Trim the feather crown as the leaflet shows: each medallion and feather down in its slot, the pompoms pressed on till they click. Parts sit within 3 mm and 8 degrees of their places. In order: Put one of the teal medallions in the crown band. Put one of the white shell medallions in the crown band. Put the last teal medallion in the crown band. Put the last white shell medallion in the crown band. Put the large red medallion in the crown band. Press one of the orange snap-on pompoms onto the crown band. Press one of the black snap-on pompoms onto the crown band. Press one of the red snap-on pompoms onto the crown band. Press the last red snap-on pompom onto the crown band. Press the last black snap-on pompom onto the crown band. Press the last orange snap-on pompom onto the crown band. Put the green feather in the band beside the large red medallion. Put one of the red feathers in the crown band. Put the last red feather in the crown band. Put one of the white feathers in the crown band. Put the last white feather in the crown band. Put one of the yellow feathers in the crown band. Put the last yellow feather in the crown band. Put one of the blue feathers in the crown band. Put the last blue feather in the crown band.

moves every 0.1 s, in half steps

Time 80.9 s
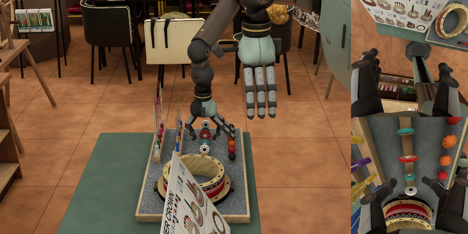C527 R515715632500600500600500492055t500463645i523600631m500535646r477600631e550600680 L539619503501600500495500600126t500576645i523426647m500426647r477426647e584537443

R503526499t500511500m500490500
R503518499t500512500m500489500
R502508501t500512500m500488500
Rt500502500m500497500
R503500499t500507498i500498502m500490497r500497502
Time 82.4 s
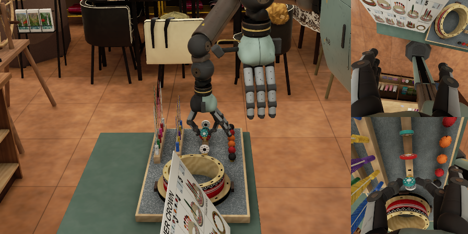C527 R515709632499600500600501494024t500478644i523585642m500519646r477585642e552596681 L539619503501600500495500600126t500576645i523426647m500426647r477426647e584537443

R492430473501496498500
R487446464501496498500i500498501r500498501
R480460456500496500500
R478476448500496500500
R475486440500496500500
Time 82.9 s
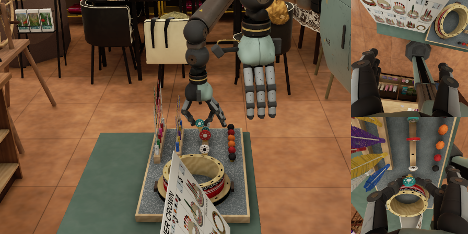C527 R510696621500600499600500498024t500478644i523581644m500519646r477581644e546590675 L539619503501600500495500600126t500576645i523426647m500426647r477426647e584537443

R475500435
R474512437500496500500
R479524449500496500500
R485534460500496500500
R491546475e476522460 L504498502
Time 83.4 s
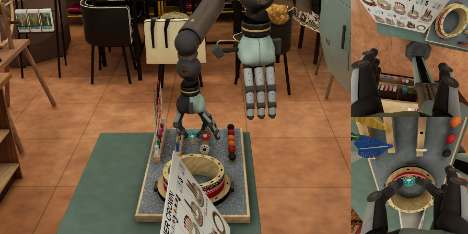C527 R503700606501600500600499501024t500478644i523581644m500519646r477581644e536593662 L539619502501600500495500600126t500576645i523426647m500426647r477426647e584537443

R494554486499498502500
R498552495
R503546499
R502526501
hold
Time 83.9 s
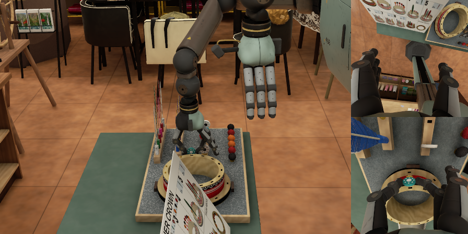C527 R502713604500600500600500502024t500478644i523581644m500519646r477581644e534600657 L539619503501600500495500600126t500576645i523426647m500426647r477426647e584537443

hold
hold
R504508497501498507500
R506518497502496514500
R505518498501498512500
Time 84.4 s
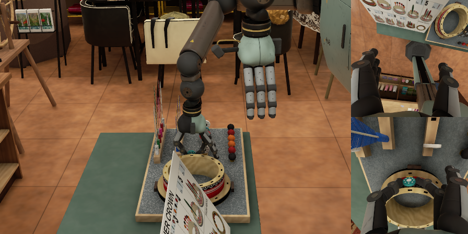C527 R503715604495600500600505504024t500478644i523581644m500519646r477581644e535601658 L539619503501600500495500600126t500576645i523426647m500426647r477426647e584537443

R503512499
R502508501
R502508501
R502506501
R502506501
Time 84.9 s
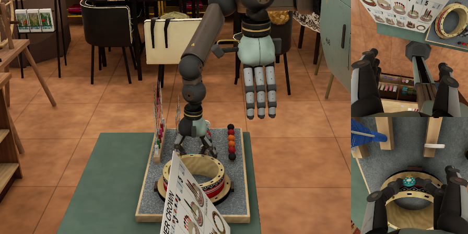C527 R503718604493600500600507503024t500478644i523581644m500519646r477581644e535603658 L539619503501600500495500600126t500576645i523426647m500426647r477426647e584537443

hold
hold
hold
R503504499
R503508499
